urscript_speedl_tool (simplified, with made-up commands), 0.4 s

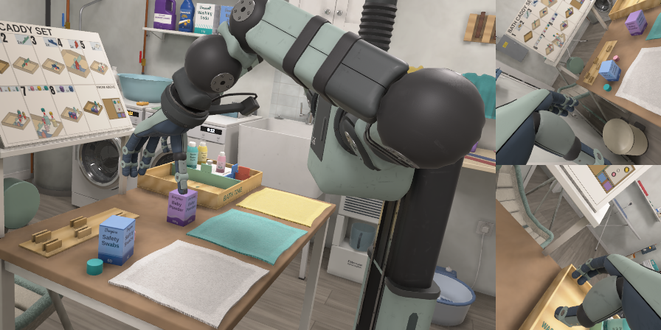R -189 321 1292, 0 100 1, -89 -1 46, 45, tips 12 11 105, 20 68 105, 5 68 106, -8 34 55. L -107 195 612, 0 100 0, 77 0 -63, 81, tips 13 10 103, 18 -89 104, 3 -89 105, -11 -90 102. Base. Camera 480, 3 25 97, 99 -12 0

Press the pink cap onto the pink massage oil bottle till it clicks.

right: speedl(in_tool([0.183, -0.064, 0.032, 0.00, -0.02, -0.15]), a=5)
right: rq_move(113)
right: set_thumb([0.000, 0.000, 0.000])
right: set_index([0.000, 0.000, 0.000])
right: set_middle([0.000, 0.000, 0.000])
right: set_ring([0.000, 0.000, 0.000])
left: speedl(in_tool([-0.001, 0.000, 0.000, 0.00, 0.00, 0.00]), a=5)
left: rq_move(0)
left: set_thumb([0.000, 0.000, 0.000])
left: set_index([0.000, 0.000, 0.000])
left: set_middle([0.000, 0.000, 0.000])
left: set_ring([0.000, 0.000, 0.000])
set_base([0.000, 0.000, 0.000])
